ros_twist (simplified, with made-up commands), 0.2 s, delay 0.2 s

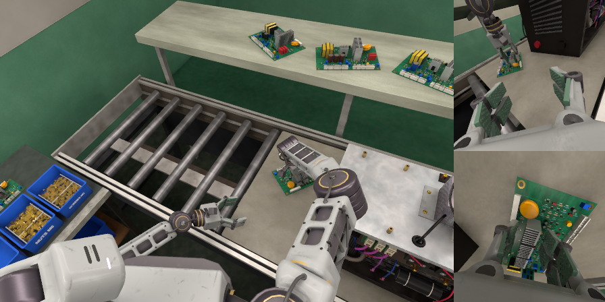R 696 -369 848, 11 -22 -97, 90 44 0, 51. L 493 -120 907, 38 -85 -36, -91 -41 0, 83. Camera -10 -245 1932, 61 15 -78, 8 -99 -12

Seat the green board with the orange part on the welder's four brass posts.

right_twist: {linear: {x: 0.002, y: -0.002, z: -0.001}, angular: {x: 0.01, y: 0.01, z: 0.00}}
right_gripper: {position: 0.012}
left_twist: {linear: {x: 0.000, y: 0.000, z: 0.000}, angular: {x: 0.00, y: 0.00, z: 0.00}}
left_gripper: {position: 0.083}
